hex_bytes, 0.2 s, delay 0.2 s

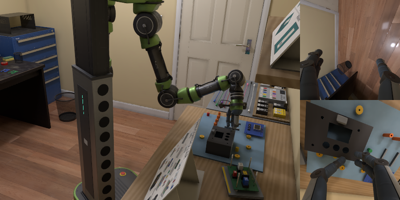R 421 657 1181, 0 100 9, 0 -9 100, 20, tips 0 -19 146, 12 18 146, -12 18 147. L -416 853 2118, 18 74 65, -26 67 -69, 126, tips 0 75 145, 12 -74 147, -12 -74 147. Base. Camera 1620, 1 41 91, 100 -3 0

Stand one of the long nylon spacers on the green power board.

7A3A5685381E7E9726D7D800800800800800800800800800800800800800800800000800800800800800800800800800800800800
